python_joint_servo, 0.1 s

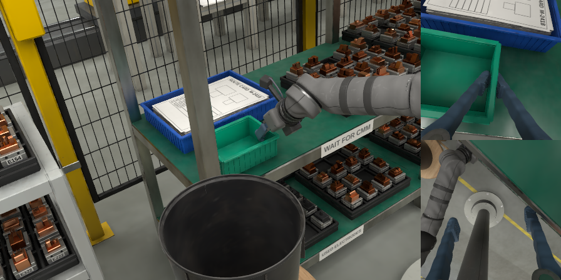R joints 107 19 -99 111 134 -97 97, 416 0 1025, 0 0 -100, 38 -93 0, 124. L joints 18 0 -13 58 35 -40 -19, 647 91 588, 62 -33 -71, -47 -88 -1, 4. Camera 215 961 1207, 48 -69 -54, -86 -50 -13
right.servo_j([1.875, 0.326, -1.733, 1.929, 2.338, -1.698, 1.692])
right.gripper.move(0.124)
left.servo_j([0.318, 0.000, -0.232, 1.012, 0.611, -0.690, -0.337])
left.gripper.move(0.004)

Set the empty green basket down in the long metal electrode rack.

left.servo_j([0.315, 0.004, -0.237, 1.002, 0.628, -0.670, -0.355])
left.gripper.move(0.024)
